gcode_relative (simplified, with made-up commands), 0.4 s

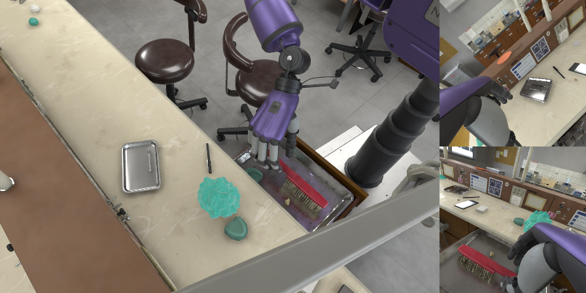R 625 -109 21, -6 35 -94, 97 25 3, 50, tips 26 42 218, 37 120 219, 7 116 219, -22 120 213, -47 119 192. L 673 738 216, 0 0 -100, -100 0 0, 168, tips 26 19 216, 37 -183 218, 7 -183 219, -22 -184 213, -49 -181 180. Camera 1129 216 945, -32 -44 -84, -83 55 2

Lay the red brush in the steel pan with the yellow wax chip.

T1 G91 G1 X3.1 Y-24.2 Z60.3 A0.0 B0.0 C0.0 S89.5
T1 M100 (thumb) 0.0 -9.0 0.1
T1 M100 (index) 0.0 9.2 0.1
T1 M100 (middle) 0.0 16.1 0.6
T1 M100 (ring) -0.1 15.0 0.1
T1 M100 (little) -0.4 13.9 -0.7
